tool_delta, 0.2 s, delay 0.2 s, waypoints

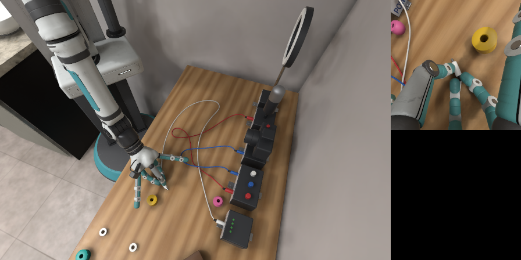R -131 698 218, 48 74 -47, -53 68 52, 15, tips 0 -16 147, 112 -36 130, 10 12 147, -11 12 147, -113 -36 129. Camera 719, -1 85 53, 100 1 0

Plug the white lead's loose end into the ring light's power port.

R500502502500500500494t500505498i498501502m496496498r505497498l503501503
